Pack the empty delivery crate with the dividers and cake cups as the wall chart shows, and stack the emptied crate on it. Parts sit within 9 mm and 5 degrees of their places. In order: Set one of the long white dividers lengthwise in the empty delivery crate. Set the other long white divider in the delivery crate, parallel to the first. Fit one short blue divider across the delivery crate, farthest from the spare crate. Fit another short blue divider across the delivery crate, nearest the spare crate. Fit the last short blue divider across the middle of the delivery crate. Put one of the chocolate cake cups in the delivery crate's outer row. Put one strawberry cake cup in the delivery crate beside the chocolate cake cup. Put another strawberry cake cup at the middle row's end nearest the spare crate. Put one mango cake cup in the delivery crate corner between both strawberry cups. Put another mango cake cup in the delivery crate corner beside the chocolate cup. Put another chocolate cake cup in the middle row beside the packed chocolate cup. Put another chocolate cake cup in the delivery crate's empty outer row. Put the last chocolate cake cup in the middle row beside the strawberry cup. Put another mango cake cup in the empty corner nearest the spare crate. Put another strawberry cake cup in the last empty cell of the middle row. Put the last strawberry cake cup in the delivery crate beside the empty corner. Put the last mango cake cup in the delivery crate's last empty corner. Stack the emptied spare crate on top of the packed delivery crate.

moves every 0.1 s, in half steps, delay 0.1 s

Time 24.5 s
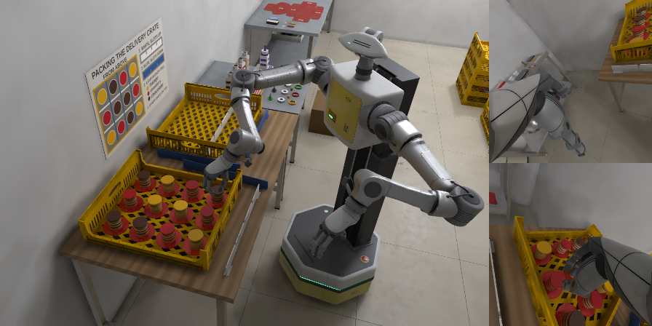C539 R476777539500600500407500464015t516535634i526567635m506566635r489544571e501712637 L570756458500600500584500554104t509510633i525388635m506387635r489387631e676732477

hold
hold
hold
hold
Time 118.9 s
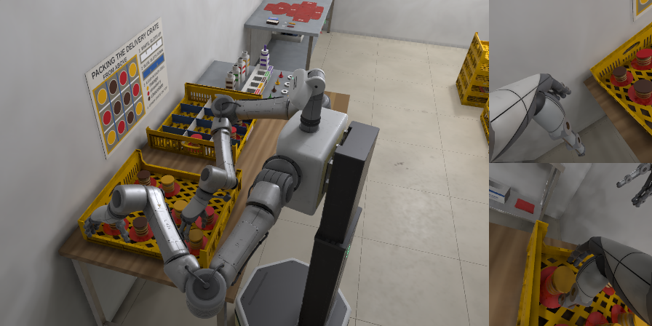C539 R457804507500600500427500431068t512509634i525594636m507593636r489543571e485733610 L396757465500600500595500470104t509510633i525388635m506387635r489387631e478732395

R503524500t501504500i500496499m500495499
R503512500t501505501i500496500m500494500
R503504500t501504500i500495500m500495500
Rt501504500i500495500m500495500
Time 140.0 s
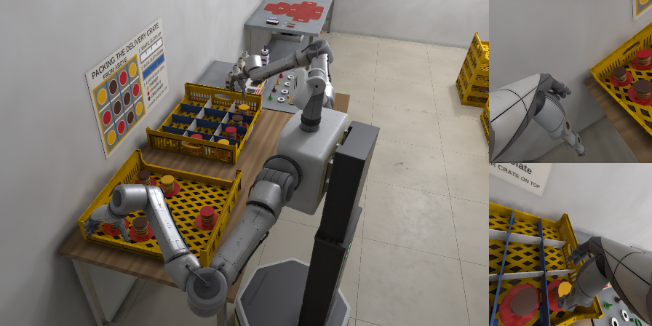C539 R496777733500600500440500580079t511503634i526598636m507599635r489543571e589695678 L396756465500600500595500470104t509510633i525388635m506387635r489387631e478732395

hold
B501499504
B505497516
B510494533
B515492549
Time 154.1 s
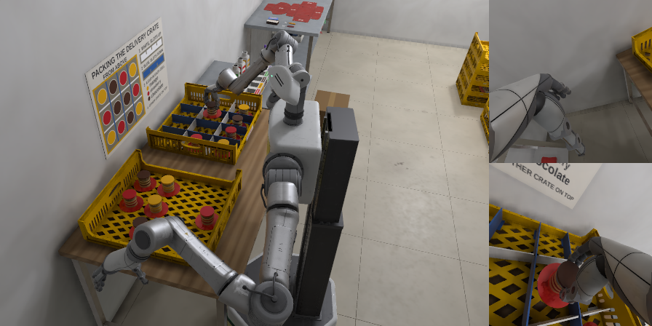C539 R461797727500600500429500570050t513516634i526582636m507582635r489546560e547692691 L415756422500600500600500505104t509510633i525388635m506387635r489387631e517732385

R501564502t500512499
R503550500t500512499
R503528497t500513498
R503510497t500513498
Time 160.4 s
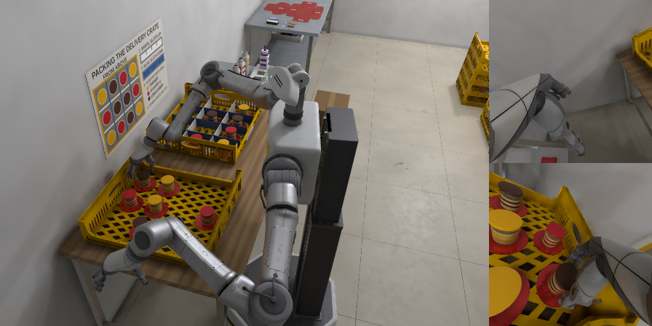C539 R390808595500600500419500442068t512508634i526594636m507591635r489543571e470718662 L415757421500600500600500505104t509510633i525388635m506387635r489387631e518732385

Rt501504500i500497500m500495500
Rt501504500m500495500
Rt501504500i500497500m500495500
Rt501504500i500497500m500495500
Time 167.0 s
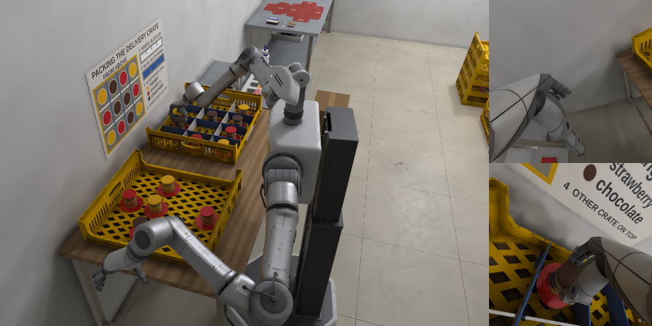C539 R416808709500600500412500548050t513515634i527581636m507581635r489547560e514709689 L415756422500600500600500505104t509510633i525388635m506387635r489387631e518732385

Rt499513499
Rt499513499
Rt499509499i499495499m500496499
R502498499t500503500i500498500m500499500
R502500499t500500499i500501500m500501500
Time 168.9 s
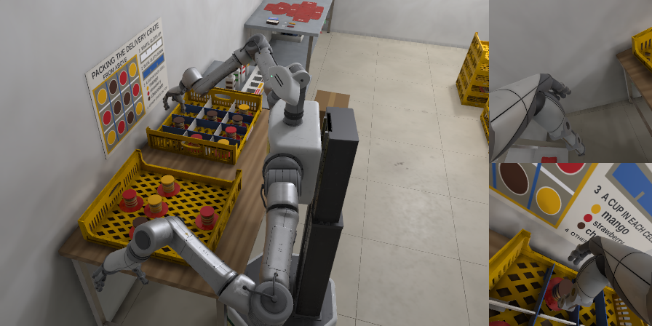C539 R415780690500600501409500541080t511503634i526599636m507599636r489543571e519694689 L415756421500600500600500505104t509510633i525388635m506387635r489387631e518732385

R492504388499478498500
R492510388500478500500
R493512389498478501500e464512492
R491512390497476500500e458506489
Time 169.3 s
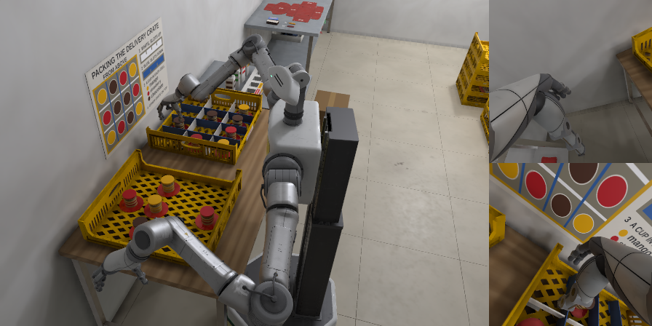C539 R413781666500600501404500526080t511503634i526599636m507599636r489544571e514696688 L415756422500600500600500505104t509510633i525388635m506387635r489387631e518732385

R491512390499476498500
R493512392500478500500
R493512389498478501500
R493512389497478500500
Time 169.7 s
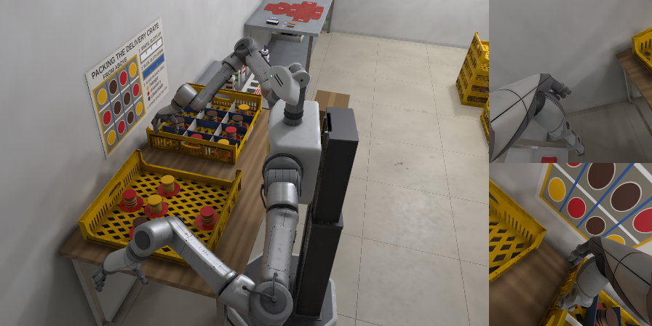C539 R410784643500600501400500510080t511503634i526599636m507599636r489544571e504699685 L415757421500600500600500505104t509510633i525388635m506387635r489387631e518732385

R493512392499478498500e439516473
R493512392500476500500e435514469
R491512390500476500500e434520465
R491512390498478501500e434520462
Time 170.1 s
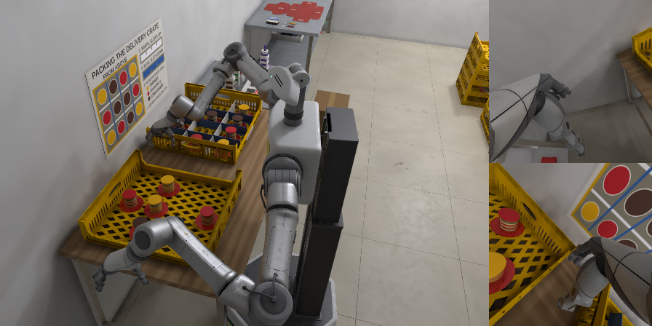C539 R408787619501600501400501492080t511503634i526599636m507599636r489544571e490703678 L415756421500600500600500505104t509510633i525388635m506387635r489387631e518731385

R493512392498478501500
R493510392498478501500
R494512391500478500500
R493512392500478500500e434520441
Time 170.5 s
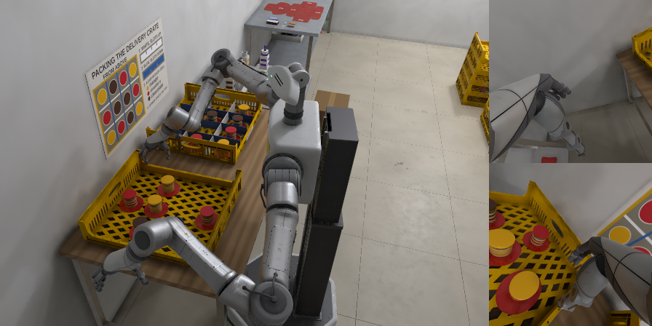C539 R407790598500600501402500478080t511503634i526599636m507599636r489544571e480707671 L415757421500600500600500505104t509510633i525388635m506387635r489387631e518732385

R493510392498478501500e437514438
R493512392497478500500
R493510392497476500500
R493512392500478500500
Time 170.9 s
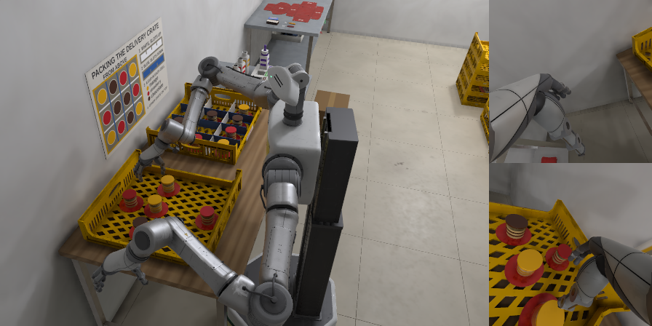C539 R404792574501600501407501462080t511503634i526599636m507599636r489544571e466710658 L415757421500600500600500505104t509510633i525388635m506387635r489387631e518732385

R493510392500480500500e446512417
R493510392498482501500e449512415
R493510392498484501500e457518412
R494512393498488501500e462522411
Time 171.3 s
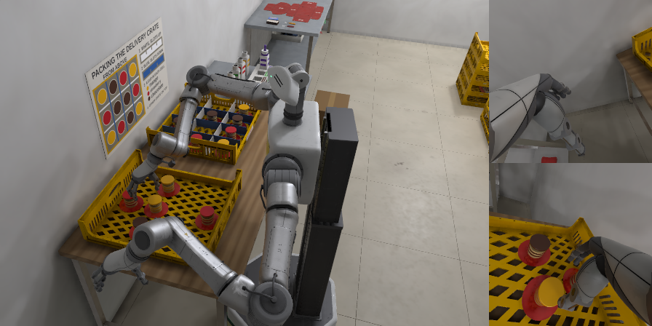C539 R402796547501600501415502447080t511503634i526599636m507599636r489544571e453714636 L415757421500600500600500505104t509510633i525388635m506387635r489387631e518732385

R494508399498492501500e467520411
R496512413498494501500e474524419
R496504435e483516438
R500504457e490512458
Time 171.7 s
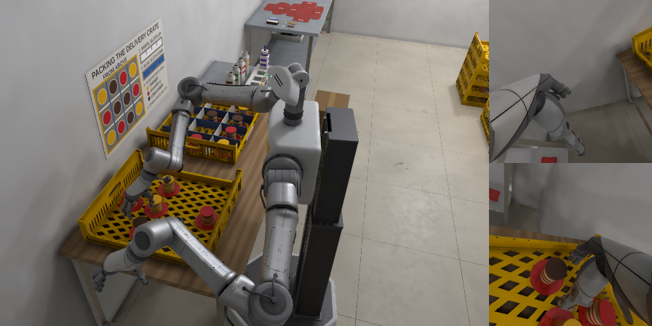C539 R400798526501600501418502442080t511503634i526599636m507599636r489544571e447717620 L415757421500600500600500505104t509510633i525388635m506387635r489387631e518732385

R501500480
hold
hold
hold
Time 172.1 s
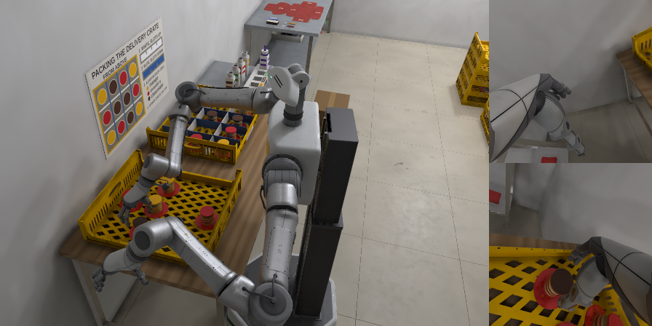C539 R400799522501600501418501442080t511503634i526599636m507599636r489544571e447718617 L415757421500600500600500505104t509510633i525388635m506387635r489387631e518732385

hold
hold
R501498504
R502498506
hold
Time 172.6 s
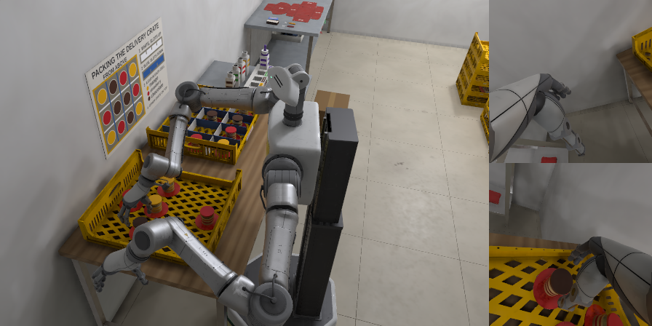C539 R400799523501600500418501442080t511503634i526599636m507599636r489544571e447718618 L415757421500600500600500505104t509510633i525388635m506387635r489387631e518732385

hold
hold
R503508500t501503500i500499500m500497500
R504520502t501505500i500497500m500495500
R504532502500500503500
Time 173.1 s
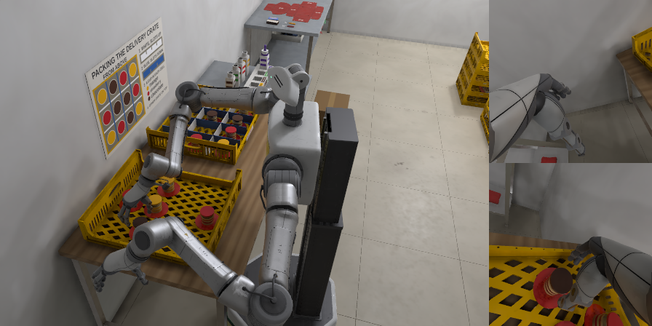C539 R400800522501600500418501442077t511505634i525598636m507598636r489544571e447720618 L415757421500600500600500505104t509510633i525388635m506387635r489387631e518732385

R503538503t501505500i500497500m500495500
R501532502t501505500i500497500m500495500
R503524500i500497500m500495500
R503512500t501504500i500497500m500495500
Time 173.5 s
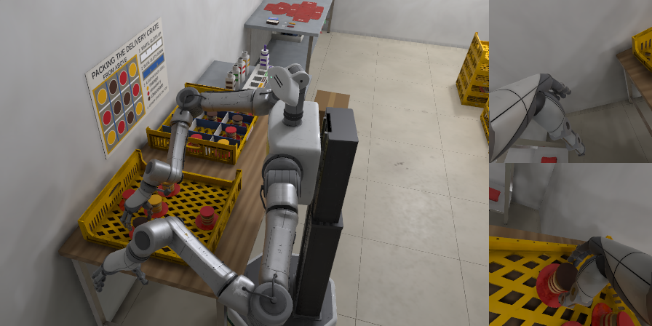C539 R400807523500600500418500442066t512511634i525594636m507591636r489544571e448726617 L415757421500600500600500505104t509510633i525388635m506387635r489387631e518732385

Rt501504500i500497500m500495500
Rt501504501i500497500m500495500
Rt501504501i500496500m500495500
Rt501504500i500496500m500494500
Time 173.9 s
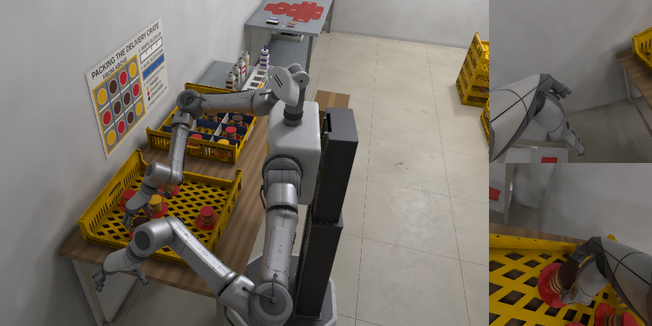C539 R400809523500600500418500442057t513515634i525591636m507585636r489544571e448727617 L415757421500600500600500505104t509510633i525388635m506387635r489387631e518732385

Rt500499500i500496500m500499500
Ri500496499
Ri500495499
Ri500495500
Ri500495500
Rt500502499i500500501m500498499
Rt501507499i500499500m500496499r500500499
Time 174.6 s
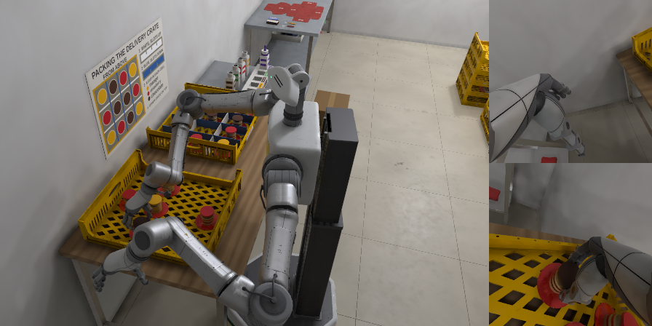C539 R400809523500600500418500442054t512513634i526582635m507584636r489544571e448727617 L415757421500600500600500505104t509510633i525388635m506387635r489387631e518732385

R503496503t501512499i500497500m500495499r500500497
R503482503t501512499i499495499m500494499
R503464503t501513499i499493499m500493499r500500497
R505440512t501512499m500492499r500500497e498450513
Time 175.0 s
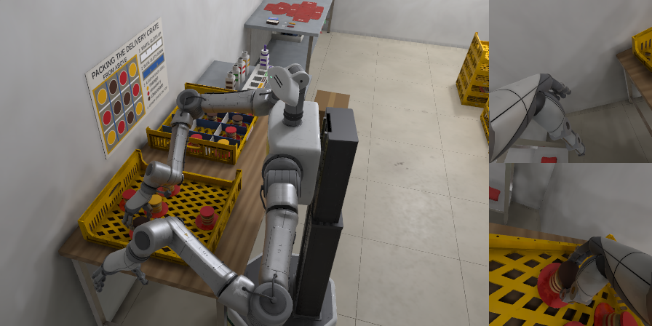C539 R400806523499600500418500442051t513516634i526583636m507583635r489544569e448725618 L415757421500600500600500505104t509510633i525388635m506387635r489387631e518732385

R510420526t501512499r500500497e500432524
R519420555500502500500t501513498r500500497e508432552
R526436581t501513498r500501497e521444578
R530456601500504497500t501513498r500501497e534462590
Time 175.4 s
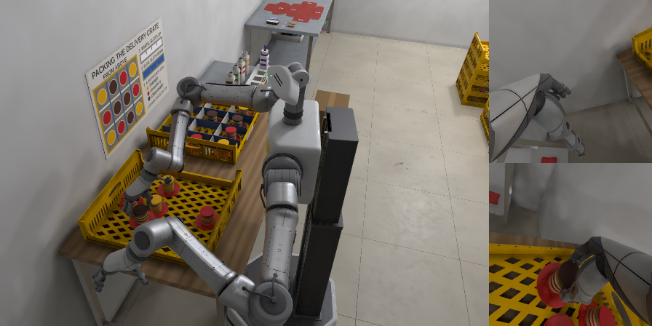C539 R403792531499600500418499443050t513516634i525583636m507582636r489544565e450712630 L415757421500600500600500505104t509510633i525388635m506387635r489387631e518732385

R533470607500506497500t501513499r500501497e541468595
R536484610500506497500t501513499r500501497e547476589
R534484608500506500500t501513499e554478588
R536486610502508499500t501513499r500501499e560482586
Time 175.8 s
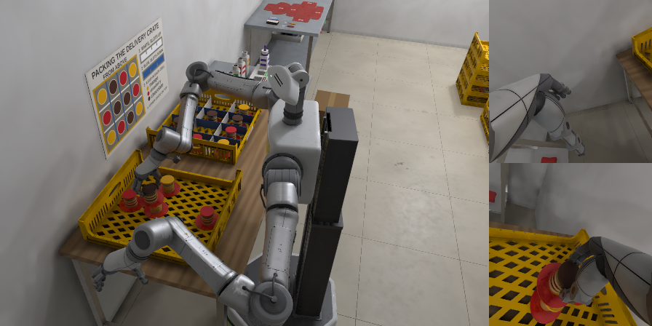C539 R409785553499600500416499446050t513516634i525583636m507582636r489545561e461706650 L415756421500600500600500505104t509510633i525388635m506387635r489387631e518731385

R534486611502508499500t501513498r500501499e564478579
R533484610502508499500t501513498e569476575
R536486610500508497500t500513498e576476574
R536484610500508497500t500513499e581474567
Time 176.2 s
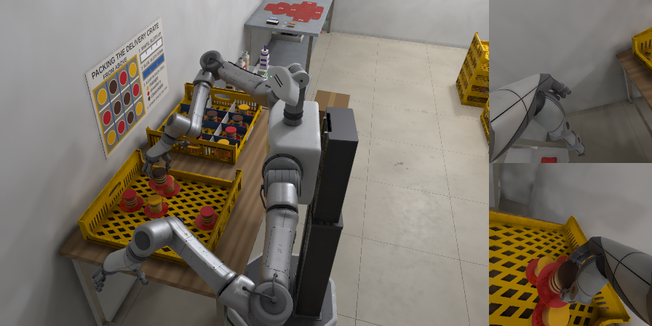C539 R416782576499600500413499451050t513516634i525583636m507582636r489546560e476702668 L415757421500600500600500505104t509510633i525388635m506387635r489387631e518732385

R534484611500508500500t500513499e585472561
R533486610500510500500t500513499e590472560
R533484610502510499500t500513498e589470550
R534484608502508499500t500513498e592470541
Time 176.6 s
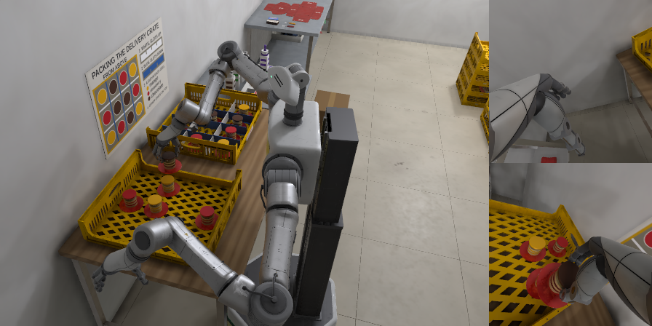C539 R423779599499600500410499457050t513516634i525583636m507582636r489546560e496696681 L415756421500600500600500505104t509510633i525388635m506387635r489387631e518731385

R534484608500508500500t500513498e594472534
R534484608500508500500t500513499
R533482607502508499500t500513499
R533484607500508497500t500513499
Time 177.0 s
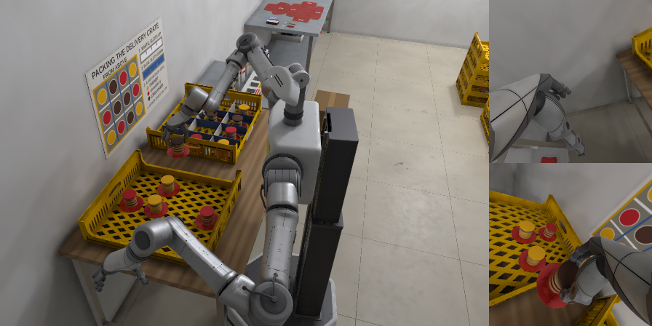C539 R430776623499600500407499463050t513516634i525583636m507582636r489546560e517690687 L415756421500600500600500505104t509510633i525388635m506387635r489387631e518732385

R533484607499508498500t500513498
R534484608500508500500t500513498
R533482607503508500500t500513498
R533484607502510499500t500513499
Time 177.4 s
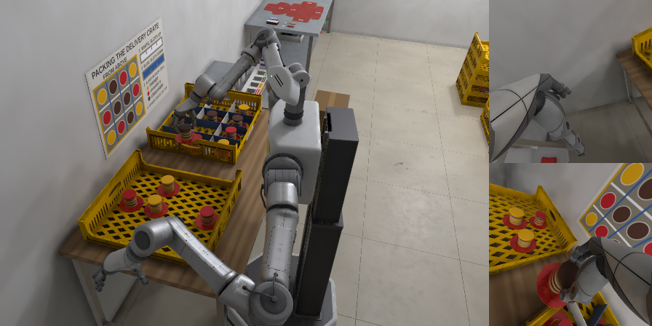C539 R437773646500600499405499468050t513516634i525583636m507582636r489546560e536686689 L415756421500600500600500505104t509510633i525388635m506387635r489387631e518732385

R533484607502510499500t500513499
R533484607502508499500t500513499m500493498
R533488607502508499500t500513498
R533498607500508500500t500513498
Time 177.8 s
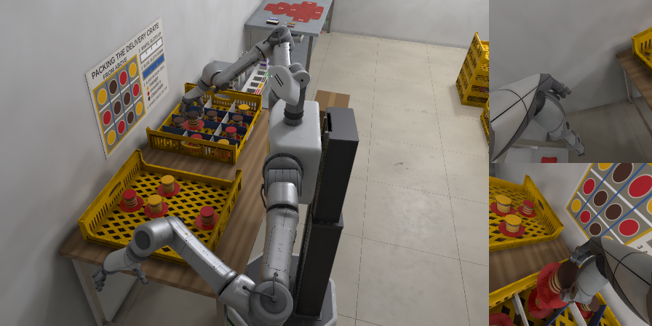C539 R443770666500600500403500474050t513516634i525583636m507582636r489546560e547685689 L415756422500600500600500505104t509510633i525388635m506387635r489387631e518732385

R533512604500506500500t500513498
R531534598502506499500t500513499
R527556585t500513499i500494499
R519574561502502499500t500513499
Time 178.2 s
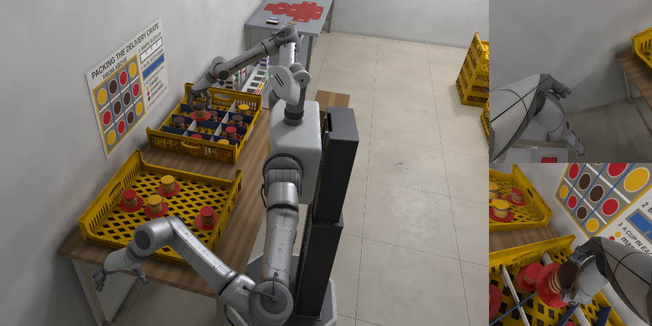C539 R449773688500600499402500479050t513516634i525582636m507582636r489546560e552685688 L415756422500600500600500505104t509510633i525388635m506387635r489387631e517732385

R512580535t500513498
R507564517503502500500t500513498
R505542506t500513498e470504502
R503520500t500513498
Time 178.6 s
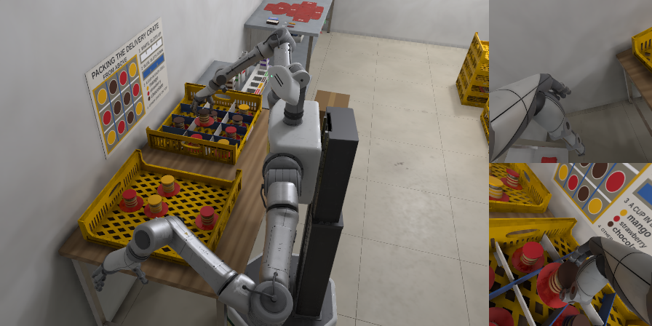C539 R452790698500600500402500481050t513515634i526582635m507582635r489546560e544687690 L415756422500600500600500505104t509510633i525388635m506387635r489387631e517732385

Rt500513499
Rt500513499
Rt500513499
Rt500513498
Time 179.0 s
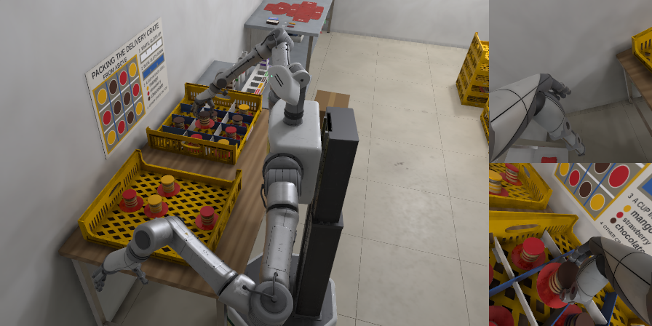C539 R452792698500600500402500481050t513515634i526582635m507582635r489546560e543687690 L415756422500600500600500505104t509510633i525388635m506387635r489387631e518732385

Rt500513498
R502498496t500513498
Rt500513499
Rt500513499
R502496499t500513499
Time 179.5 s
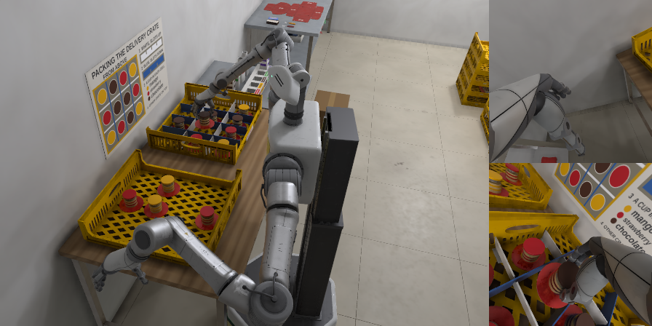C539 R452792698500600500402500481050t513515634i526582635m507582635r489546560e543687690 L415756422500600500600500505104t509510633i525388635m506387635r489387631e518732385

Rt500513498
Rt501513498
R502508499t501513498
R500524500t501513499i499494499
R498544501t501513499
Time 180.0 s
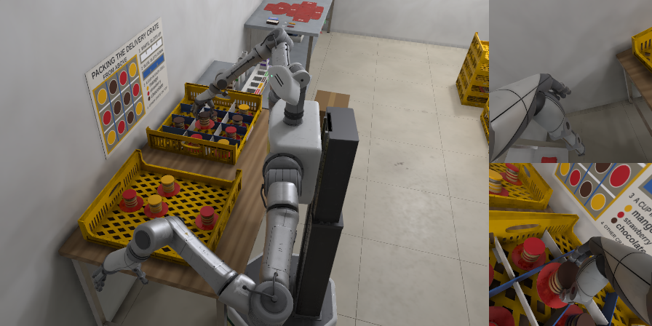C539 R452794697500600500402500480050t513515634i526582635m507582635r489546560e542688690 L415756422500600500600500505104t509510633i525388635m506387635r489387631e518732385

R500560503t501513499
R503562500t501513499
R503548500t501513499
R503528500t501513498
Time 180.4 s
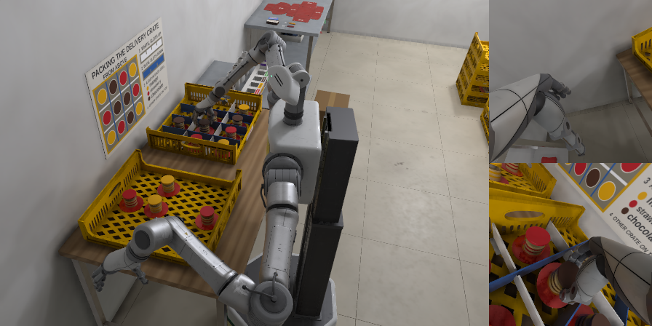C539 R451807698500600500402500480050t513515634i526582635m507582635r489546560e534692691 L415756422500600500600500505104t509510633i525388635m506387635r489387631e518732385

R503510500t501514498
Rt501513498
Rt501513499
Rt501513499
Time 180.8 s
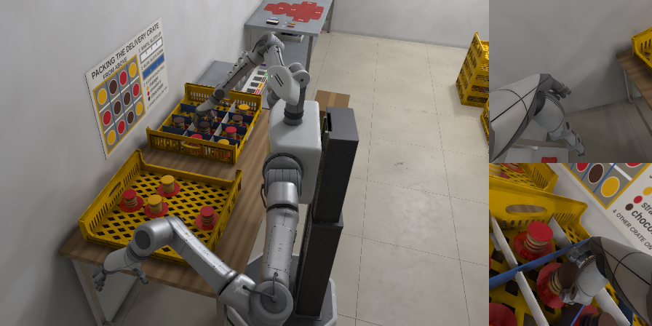C539 R452808698500600500402500480050t513515634i526582635m507582635r489546560e533693691 L415756422500600500600500505104t509510633i525388635m506387635r489387631e518732385

Rt500507500i500497500m500497500
R502500499498500501500t500501500i500501500m500500501
Rt500499500m500501500
Ri500501500
Rt500499500m500501499
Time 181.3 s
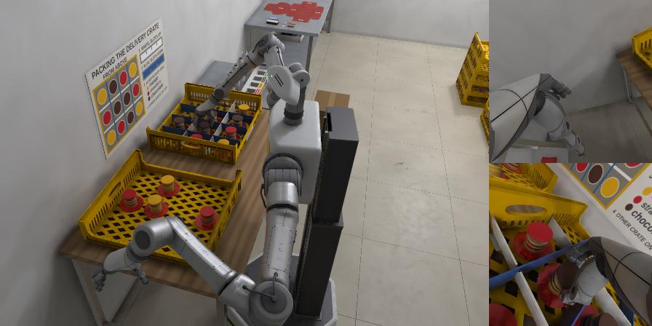C539 R451808698500600500402500480054t512513634i526584635m507583636r489546560e533694691 L415756422500600500600500505104t509510633i525388635m506387635r489387631e518732385

Rt500499500i500501500
R503490500t499495500i500505500m500505500r500500501
R503474500t499493500i500509500m500510500r500498505e503484497
R502450499t499491500i500511500m500512500r500497507e516470494
R499426496t499493500i500510500m500511500r500497507e539472495
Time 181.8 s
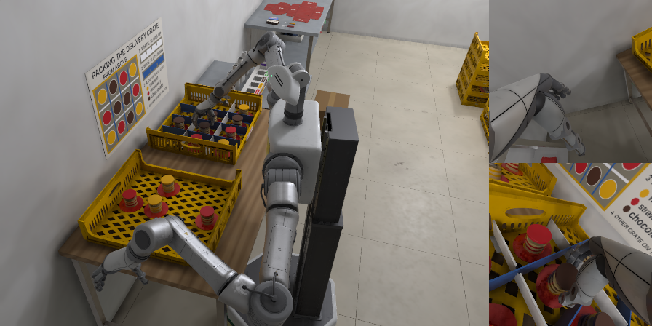C539 R451803698499600500402499480069t511507634i526592636m507593635r489544564e535690690 L415756422500600500600500505104t509510633i525388635m506387635r489387631e518732385

R497412481r500499506e555482496
R491406463500498500500t500499500r500500504
R484416439500496500500
R478438418500496500500r500500501
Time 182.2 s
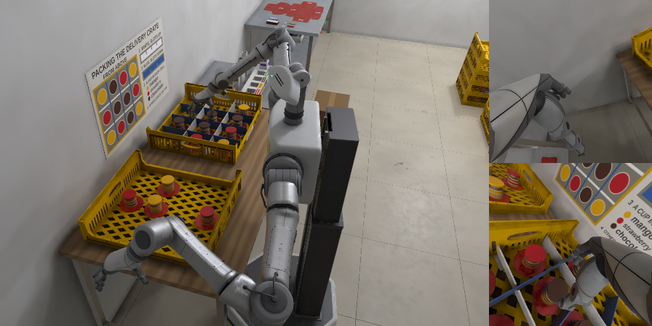C539 R449785690500600500402500479079t511503634i526598636m507599636r489543570e547687689 L415756422500600500600500505104t509510633i525388635m506387635r489387631e518732385

R472464402499496498500r500500501
R470486396499494498500
R470500393498492501500
R470508393498492501500
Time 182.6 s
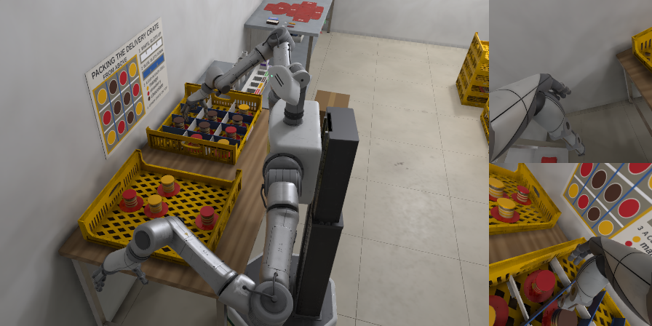C539 R443780669501600500403501475079t511503634i526598636m507599636r489543571e543687690 L415757421500600500600500505104t509510633i525388635m506387635r489387631e517732385

R473514393498494501500
R471516395498494501500e431514500
R471514395498492501500
R470512396498492501500
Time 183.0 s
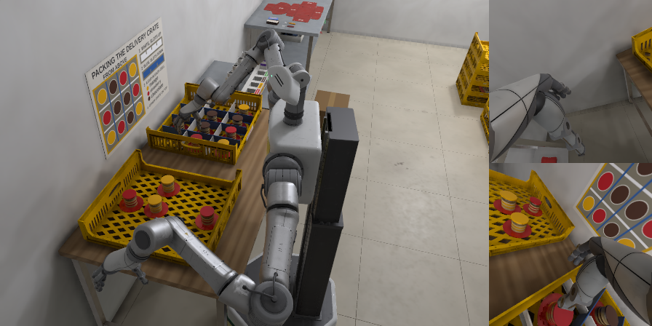C539 R436783646500600500405501470079t511503634i526598636m507599636r489543571e529690690 L415756422500600500600500505104t509510633i525388635m506387635r489387631e518732385

R471514395498494501500
R471516395498494501500
R473514396498492501500
R473514396498492501500
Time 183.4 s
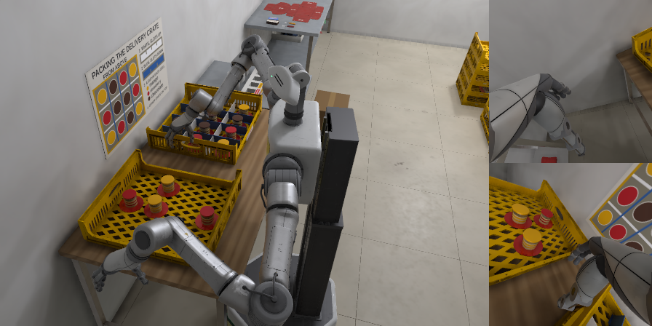C539 R430787623500600500406500465079t511503634i526598636m507599636r489543571e511697687 L415757421500600500600500505104t509510633i525388635m506387635r489387631e518732385

R471514395498492501500e407534467
R470514396498492501500e405532459
R470512396500494500500e407532454
R473512396500494500500e408530447
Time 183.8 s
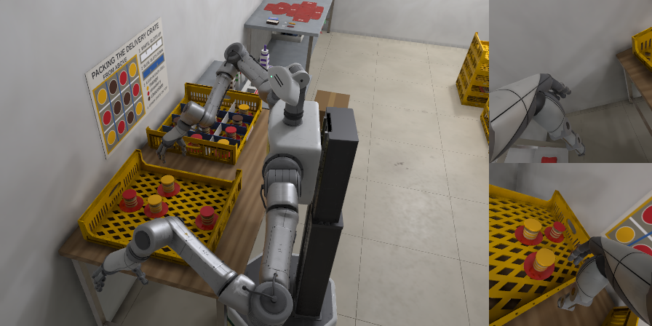C539 R423790601500600500408500461079t511503634i526598636m507599636r489543571e491704679 L415756421500600500600500505104t509510633i525388635m506387635r489387631e518732385

R473514396498492501500e413534441
R471514398500492503500e417532440
R471514398498494501500e421532431
R473512396498496501500e424532426
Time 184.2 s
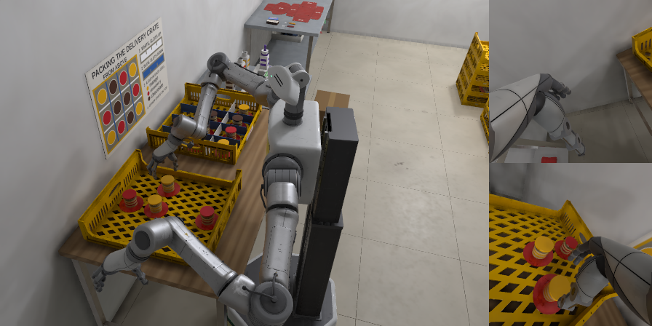C539 R417793581500600500410500456079t511503634i526598636m507599636r489543571e477709669 L415757421500600500600500505104t509510633i525388635m506387635r489387631e518732385

R474512401e428528422
R474512411500498503500
R479508428
R486504448498498501500
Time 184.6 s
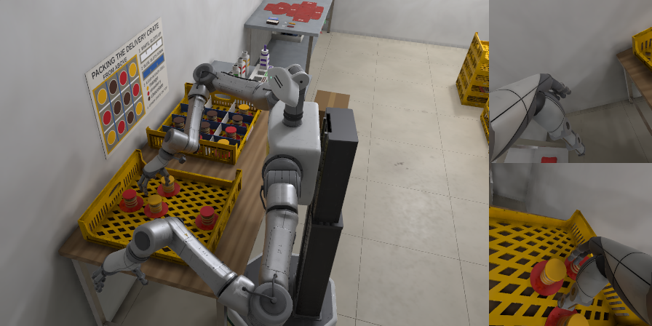C539 R411796560500600500411500454079t511503634i526598636m507599636r489543571e463715653 L415757421500600500600500505104t509510633i525388635m506387635r489387631e518732385

R496502471
R499500490
hold
hold
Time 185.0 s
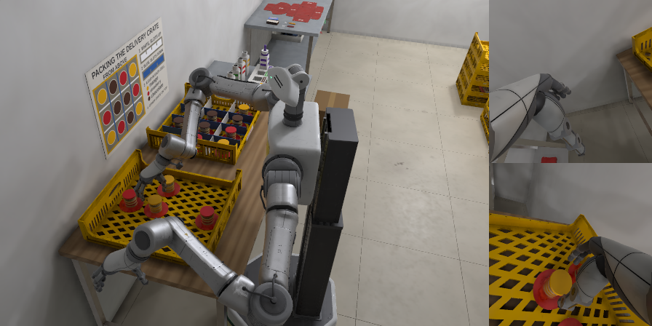C539 R409797554500600499411500454079t511503634i526598636m507599636r489543571e459717647 L415757421500600500600500505104t509510633i525388635m506387635r489387631e518732385

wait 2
R503498503
R504498505
hold
R503498503
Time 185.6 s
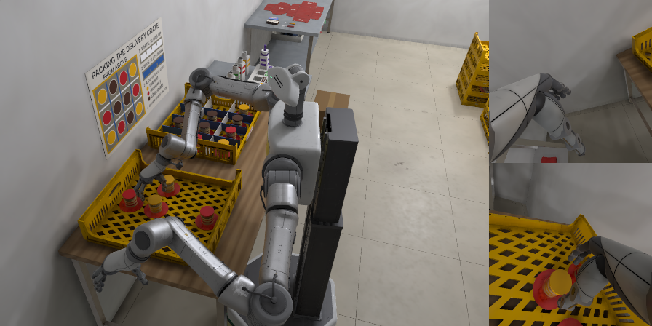C539 R409797555500600499411499454079t511503634i526598636m507599636r489543571e459717647 L415757421500600500600500505104t509510633i525388635m506387635r489387631e518732385

hold
hold
R501510502502500499500t500501500i499497500m499497500
R501524502t501503500i499496500m499495500
R503538500i500496500m500495500
